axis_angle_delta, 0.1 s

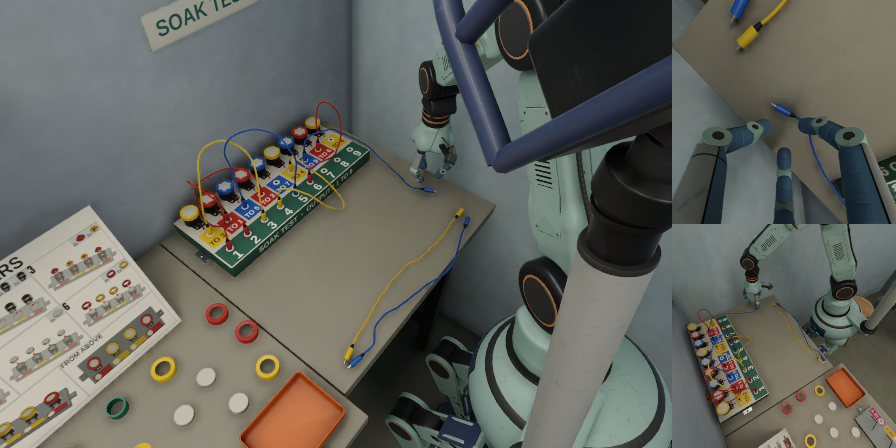R 342 -244 55, -2 -2 -100, 91 41 -2, 36, tips 0 -25 147, 23 14 147, -23 14 147. Base. Camera -1 489 781, 43 -49 -76, -77 -64 -3

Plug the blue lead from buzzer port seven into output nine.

position: -0.7 0.5 -1.6; rotation: 0.08 0.08 0.99 0.3; thumb: 0.0 0.0 0.0; index: 0.0 0.0 0.0; middle: -0.1 0.0 0.0
base: 0.0 0.0 0.0
